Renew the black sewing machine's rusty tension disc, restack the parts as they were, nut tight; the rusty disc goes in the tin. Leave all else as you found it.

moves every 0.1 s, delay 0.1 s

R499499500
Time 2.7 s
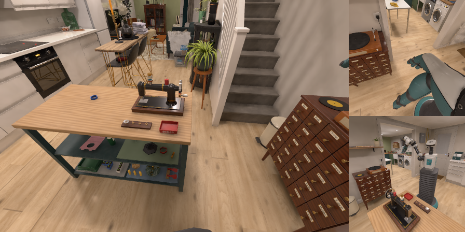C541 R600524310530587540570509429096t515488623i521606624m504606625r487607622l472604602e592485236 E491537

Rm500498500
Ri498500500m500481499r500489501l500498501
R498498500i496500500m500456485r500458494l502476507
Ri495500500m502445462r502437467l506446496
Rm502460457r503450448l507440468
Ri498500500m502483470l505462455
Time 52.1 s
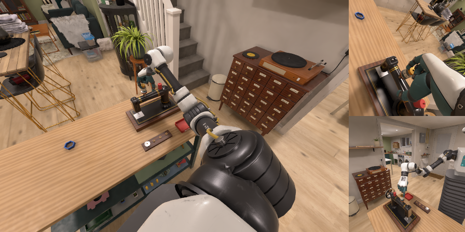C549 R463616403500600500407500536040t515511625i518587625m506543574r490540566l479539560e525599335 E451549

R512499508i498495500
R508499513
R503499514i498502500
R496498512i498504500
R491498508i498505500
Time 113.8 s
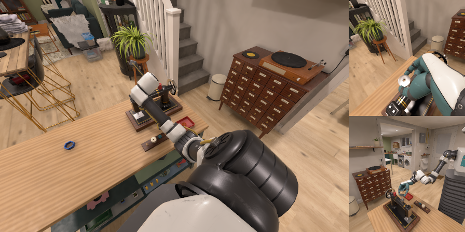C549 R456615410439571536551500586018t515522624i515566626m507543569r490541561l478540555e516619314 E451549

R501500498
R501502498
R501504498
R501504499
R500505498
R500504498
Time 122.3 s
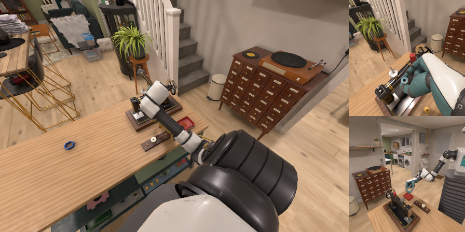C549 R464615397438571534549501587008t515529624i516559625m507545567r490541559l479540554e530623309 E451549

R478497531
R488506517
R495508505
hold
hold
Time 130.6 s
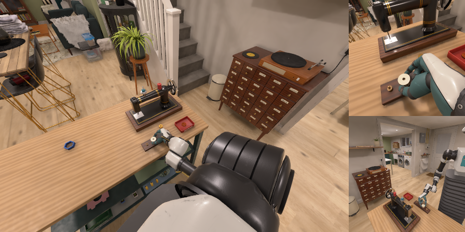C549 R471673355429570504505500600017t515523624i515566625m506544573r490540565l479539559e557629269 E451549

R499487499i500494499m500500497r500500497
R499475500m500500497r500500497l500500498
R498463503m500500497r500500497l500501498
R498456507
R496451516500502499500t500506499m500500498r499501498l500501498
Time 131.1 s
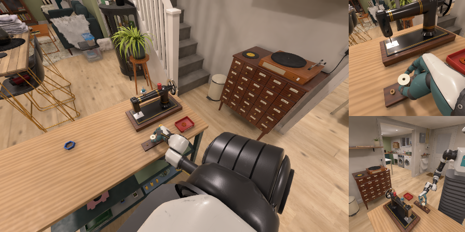C549 R471665356429570504505500600017t515523624i515566626m506544569r491540561l479540555e559628270 E451549

R495452524500505499500
R493454532500509500500
R493457536500511500500
R493457538500513500500
R493459537500514500500
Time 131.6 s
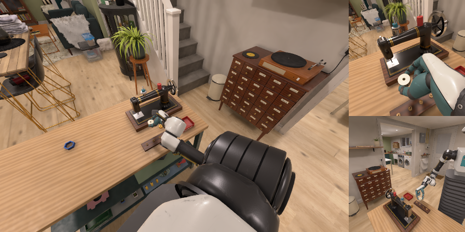C549 R469643368430570511515500599017t515523624i515566626m506544567r490541559l478541554e559626285 E451549

R493457537500515500500
R493458537500515500500
R492458537500515499500
R491459538500514499500
R487463540500512500500
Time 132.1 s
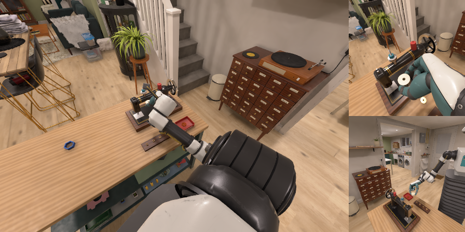C549 R467624386434571527538500592017t515523624i515566626m506544567r490541559l478541554e542625301 E451549

R483469542500510500500
R478479542501507500500
R477489538
R482500526
R489507514
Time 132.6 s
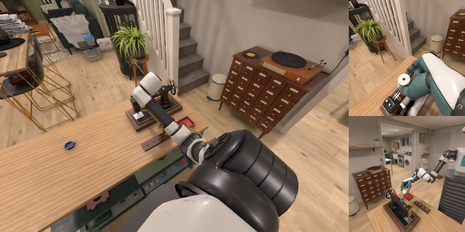C549 R459612407439571536551500586017t515523624i515566626m506544567r490541559l478541554e519619314 E451549

R496508504
hold
hold
hold
hold
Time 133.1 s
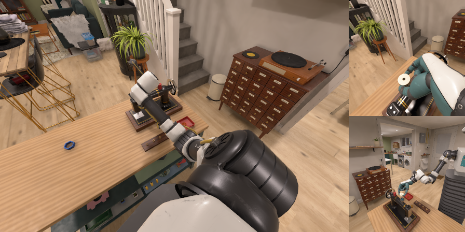C549 R456614411439571536551500586017t515523624i515566626m506544567r490541559l478541554e516618315 E451549

hold
hold
R501498497
hold
R501497497
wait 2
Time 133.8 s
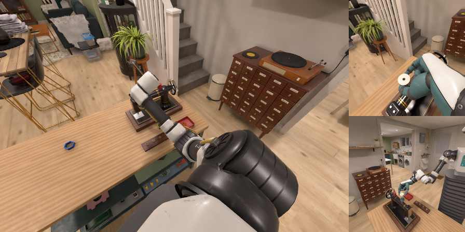C549 R456614410439571536551500586017t515523624i515566626m506544567r490541559l478541554e516619314 E451549

hold
R501499498
R501501498
R501502497
R501503498
R500504498
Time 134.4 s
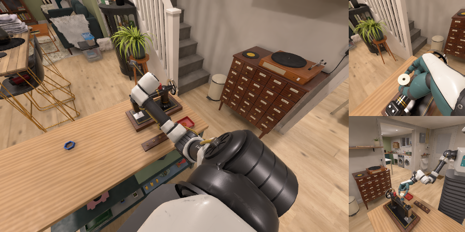C549 R456615410439571536551500586017t515523624i515566626m506544567r490541559l478541554e517619314 E451549

R500504498
R500504498
R500504498t499507499m500500499r500501500
R500504498
R500504498
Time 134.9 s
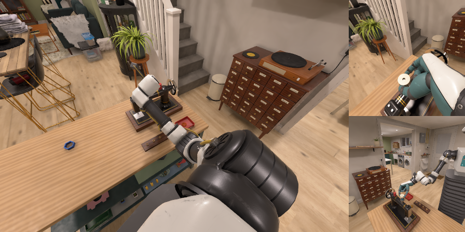C549 R456618410439570536551500586017t515523624i515566626m506544566r490541559l478541554e517620313 E451549

R501504498
R501504498
R500503498
R500503498
R501502498
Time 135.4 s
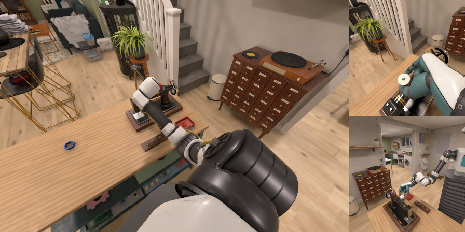C549 R456621410439571536551500586017t515523624i515566626m506544566r490541559l478541554e518620312 E451549

hold
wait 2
Rt500503499i501496499
R500497499t500499500i500499500
R500496498t500498500i500502500
R501495497t500496500i500504500
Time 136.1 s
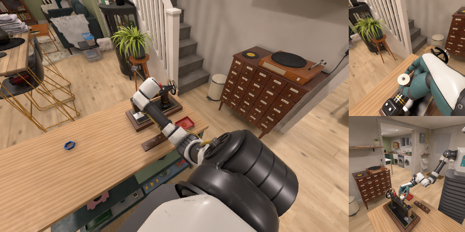C549 R457621410439571536551500586018t515522625i515567626m506544566r490541559l478541554e518620312 E451549

R507495491t500491500i500513500m500500502r500500502l500500501
R515496485500500499500t500482500i500521500m500501503r500499504l501498503
R524502476498498495500t500487500i500517500m500500506r500499505
R529510471496496491500i500508499m500500505r500499503l501499504
R525522472494495486500m500499504r500500502
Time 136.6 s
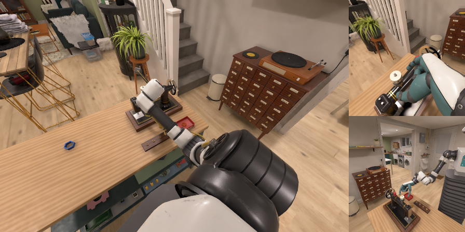C549 R465622402442575533549499587045t515506625i515588626m506544572r490540564l479539557e528623309 E451549

R518530477493495484500m500500502r500500502l500500502
R511534482492494483500
R509535485492494483500m500500501l500500501
R508535486492494482500
R508534486493494483500
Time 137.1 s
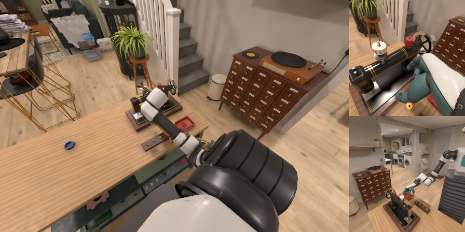C549 R472637394461590520541498591045t515505625i515588625m506544574r490540566l479539559e531625305 E451549

R508535486493494483500
R508536486493494483500
R508538485492494483500
R508539485493495483500
R507542488494496485500
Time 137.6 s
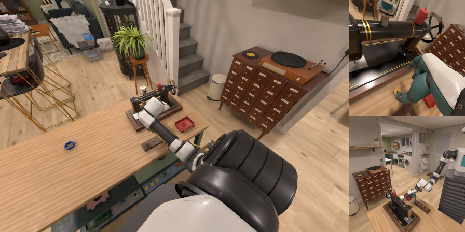C549 R478658386489599505530499595045t515505625i515588625m506543574r490540566l478539560e525628299 E451549

R504544490495496489500
R502536494497498494500
R501525497
R501511499
R500503499
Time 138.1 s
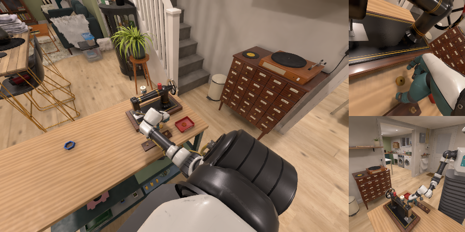C549 R479674384500600500527500596045t515505625i515588625m506543574r490540566l478539560e522629296 E451549

hold
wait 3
R499498500
hold
hold
hold
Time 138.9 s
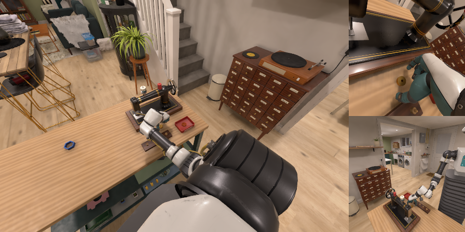C549 R479674384500600500527500596045t515505625i515588625m506543574r490540566l478539560e522629296 E451549

R500505499t500505500i500493500
R501511500t500511500i500487500
R501512500t500511500i500487500
R500507500t500510500i500488500
Rt500509500i500488500
R500500499t500509500i500489500
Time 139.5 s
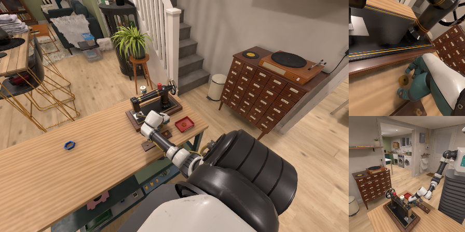C549 R479678384500600500527500596027t515517625i515573625m506543574r490540566l478539560e522629296 E451549

Rt500510500i500495500
Rt500510500i500495500
Rt500503499i501495499
Rt500505498i501491498m500500497r500500497l501500497
hold
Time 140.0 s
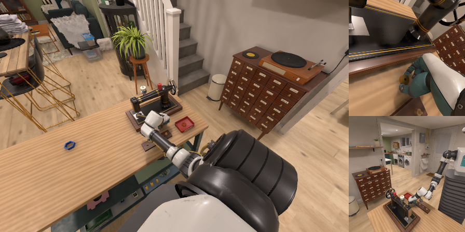C549 R479678384500600500527500596012t515527625i515565626m506543574r490540566l478539560e522629296 E451549

R500498499t500508498i501490498m500500497r500500497
R500491498t501508498i501491498m500500497r500500497l501500497
R499481499i501492498m500500497
R498465501m500500497r500500497
R496454502500499500500m500500497r500501497l500501498
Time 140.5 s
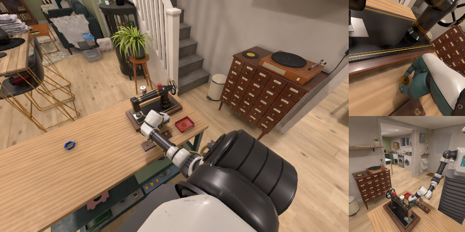C549 R480676384500600500527500596012t515526624i515563626m507544569r490540561l479539555e522629296 E451549

R495452503500494500500
R493456505500489500500t500507499m500500497
R492463506500485499500m500501498r500501499l500501499
R491467506500482500500
R492471505500480500500
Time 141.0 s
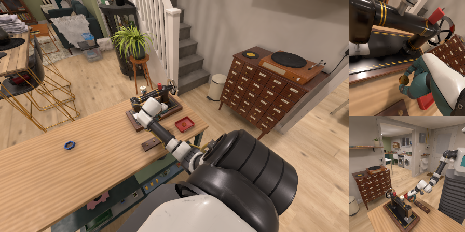C549 R477656386500600500516500599013t515526624i515562626m507544565r490541558l479540553e523627301 E451549

R492472505500479500500
R492473505500479500500
R492474505500480500500
R493475505500480501500
R493476505500480501500
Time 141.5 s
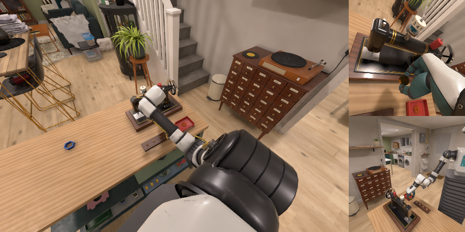C549 R473644389500600500482500598013t515525624i515562626m507545565r490542558l479541552e527623308 E451549

R493476505501479500500
R493476504500479500500
R493475504500479500500
R493475505500480501500
R493476505500480501500
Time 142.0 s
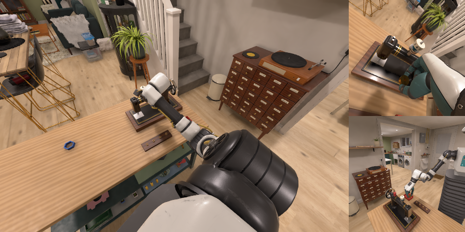C549 R470633392500600500449500586013t515525624i515562626m507545565r490542558l479541552e532617317 E451549

R493475505500480500500
R492474505500480500500
R492474505500480500500
R491474507500479500500
R490475509500479500500
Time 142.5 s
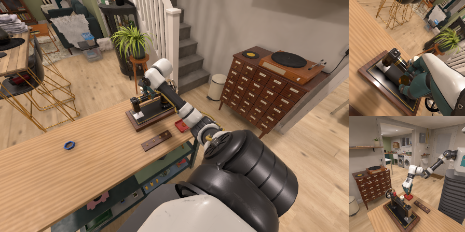C549 R466622395500600500424500564013t515525624i515562626m507545565r490542558l479541552e532609327 E451549

R486476514500480501500
R484477519500482501500
R479482526500487501500
R478489529
R481500524t501508498r499501499
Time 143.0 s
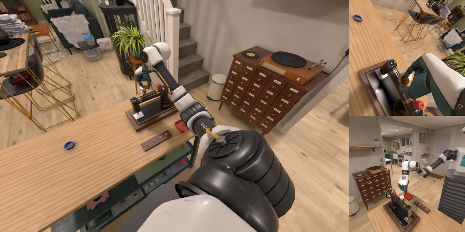C549 R458611405500600499407500537013t515525624i515562626m507545565r490542558l479541552e514595336 E451549

R489507515
R496507505
R500502500
hold
hold
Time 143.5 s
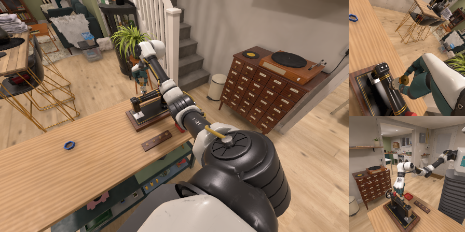C549 R454613410500600499407500536013t515526624i515563626m507545565r490542557l479541552e510592337 E451549

R500498499501500499500
hold
hold
hold
hold
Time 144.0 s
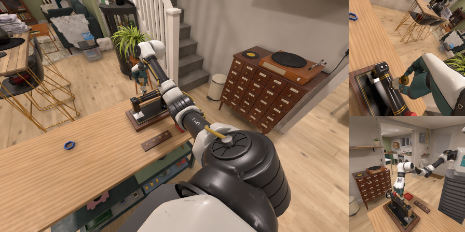C549 R454613411500600500407500536013t515526624i515563626m507545565r490542557l479541552e509592337 E451549

hold
R501498497
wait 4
R501499499
R501501499
R501503499
R500504498
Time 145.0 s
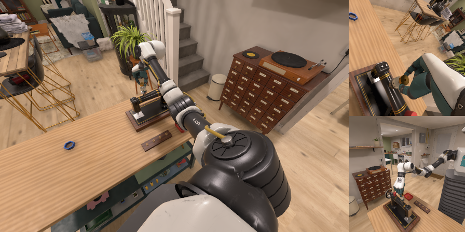C549 R454614410500600500407500536013t515526624i515563626m507545565r490542557l479541552e510593336 E451549

R500503498
R500502498
R500501498
hold
hold
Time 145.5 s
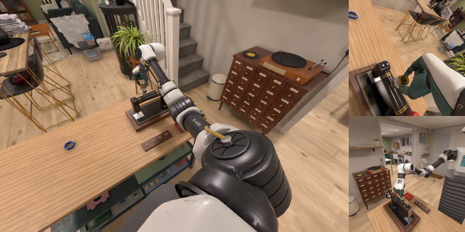C549 R454616410500600500407500536013t516526624i515562625m507545565r490542557l479541552e510594336 E451549

Rt500504500i501496499
Rt500499500i500499500
Rt500498500i500502500
Rt500496500i499504500
Rt500490500i500514500m500500502r500500502l500500502
Rt500485500i500520500m500501504l500499502
Rt500490500i500515500m500499506r501497504l501497503
Rm500499507r500497504l501498503
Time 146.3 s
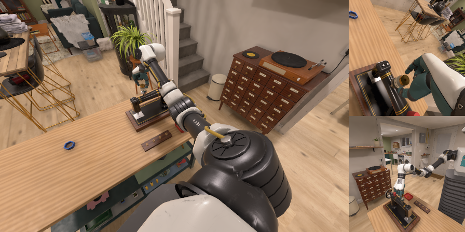C549 R454616410500600500407500536031t515515625i515576626m507545567r490542559l478541554e510594336 E451549

Rr500498504l501499503
hold
R505497496r500500502l500500502
R514496493
R521496492m499500501r500501502
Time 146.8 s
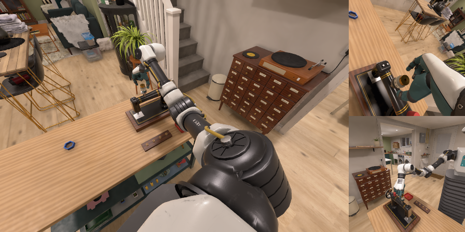C549 R455616410500600500407500536038t515510625i515583626m507544573r490539564l479539558e511594336 E451549

R522497496l500501501
R519497500
R516498502
R514498498i501492500
R513498493i501489500
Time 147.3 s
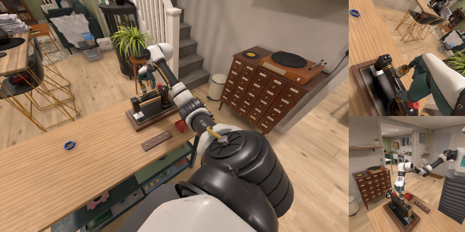C549 R464616410500600500407500537042t515510625i514591625m506544574r490540566l478539559e521596336 E451549

R510499488i502488500
R505498483i503488500
R498498482i503492500
R492499483
R488499488i500503501
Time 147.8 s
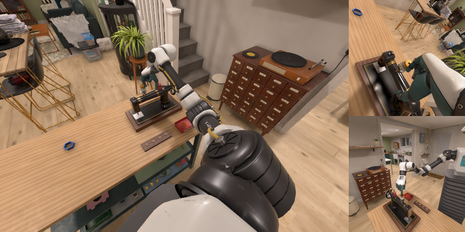C549 R467616405500600500407500537036t515510625i515578625m506544574r490540566l478539559e527598335 E451549

R487499493i499505501
R488498500i499505500
R490499505i499507500
R493498510i499507500
R497498513i498509500
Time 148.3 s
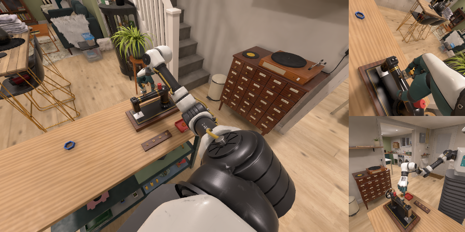C549 R461616404500600500407501536035t515510625i517577625m506544574r490540566l478539559e521599335 E451549

R502498516i497510500
R508499517i497508499
R512499513i496500499
R514498506i497495500
R513497498i499493500
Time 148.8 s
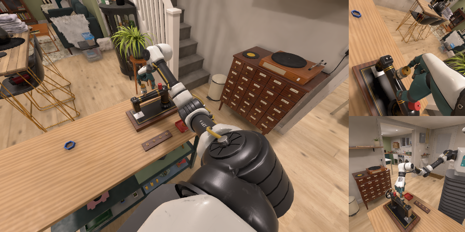C549 R463616409500600500407500536043t515510625i514592625m506544574r490540566l478539559e520596336 E451549

R511497492i500493500
R508498488i502493500
R503498485i502492501
R497498482i503493501
R492499481
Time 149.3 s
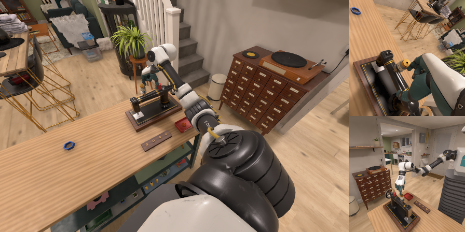C549 R467616407501600500407500537038t515510625i513583625m506544574r490540566l478539559e526597336 E451549

R488499485i502501500
R486499492i502503500
R487498500i501504500
R489499506i500505500
R494499510
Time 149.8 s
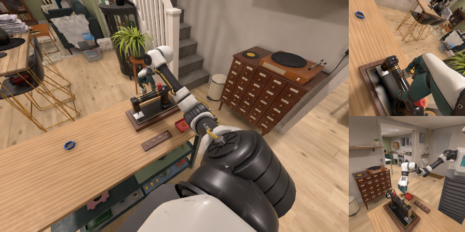C549 R463616403500600500407500536036t515510625i516579625m506544574r490540566l478539559e524600335 E451549

R498499512i498506500
R503498515i498507500
R508499516i497505500
R512499512i497499500
R514498506500501500500i497494500
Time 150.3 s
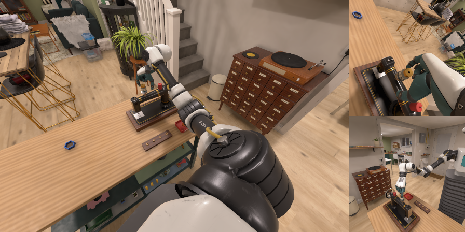C549 R461616408500600500407500536042t515510625i517591625m506544574r490540566l478539559e520596337 E451549

R514497499i497491500
R513497493i498490501
R509498488i500489501
R505498484i502489501
R498499481i502492500
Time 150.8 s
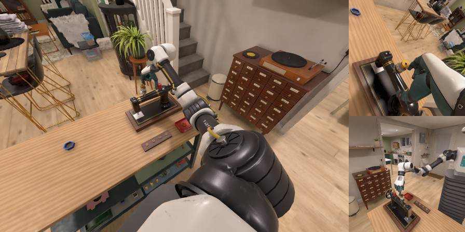C549 R467616408500600500407500537040t515510625i512586625m506544574r490540566l478539559e525596336 E451549

R492499481i502496500
R488499485
R487499492i502502500
R488499500i501504500
R490499506i500506500
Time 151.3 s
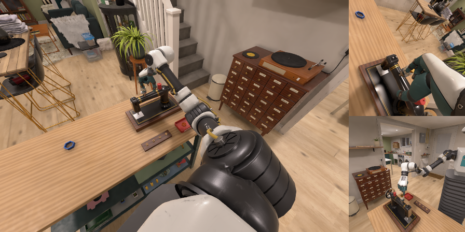C549 R463616403500600500407500537035t515510625i516577625m506544574r490540566l478539559e524600335 E451549

R494498510i499506500
R498498512i498508500
R503498515i497509500
R508499516i497507499
R512499513i497500499
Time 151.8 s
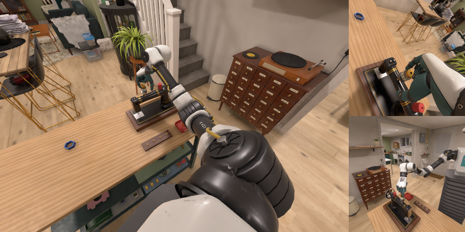C549 R461616407500600499406500535040t515510625i518587626m506544574r490540566l478539559e520597337 E451549

R514498506i497495500
R514496498i498492500
R512497492i499491501
R509498488i501491501
R504498484i502490501
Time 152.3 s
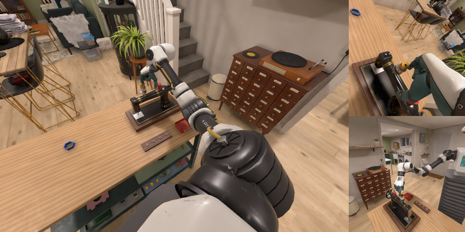C549 R466616409500600500407500537041t515510625i512589625m506544574r490540566l478539559e524596336 E451549

R498498482i502492500
R492499481i502496500
R488499486i502500500
R486500492i502503500
R488499500i501504500
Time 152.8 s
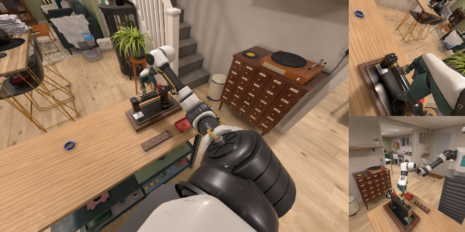C549 R465616403500600500407500537035t515510625i515577625m506544574r490540566l478539559e527599335 E451549

R490499505i500505500
R494498510i499506500
R498498512i498508500
R498498514i497509500
R494498514i497506500
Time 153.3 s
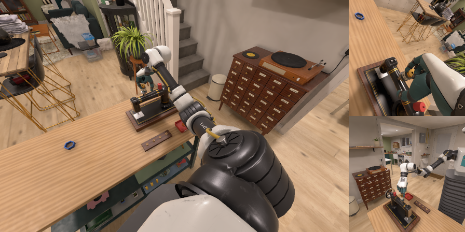C549 R461616406500600499406500535039t515510625i518584625m506544574r490540566l478539559e519597336 E451549

R492498509i497500500
R494498502i498498500
R498497498i500497500
hold
Ri501498500
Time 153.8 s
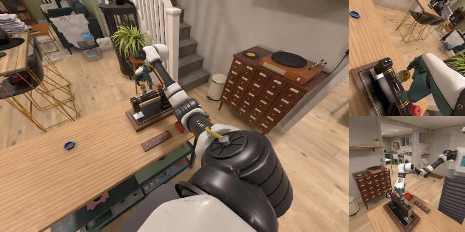C549 R458616409500600499407500536039t515510625i515585625m506544574r490540566l478539559e515596336 E451549

hold
Ri500499500
R500499499
R499499499
hold
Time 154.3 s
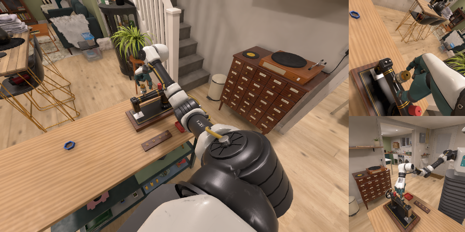C549 R458617409500600500407500536038t515510625i515584625m506544574r490540566l478539559e515596336 E451549

hold
hold
R510498500
R518497501
R521497502
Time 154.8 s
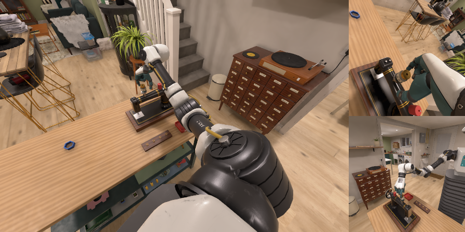C549 R460617409500600500407500536039t515510625i515584625m506544574r490540566l478539559e516596336 E451549

R517498499
R514499496i501493501
R511498490i501491501
R508498486i502489501
R503498482i503488500
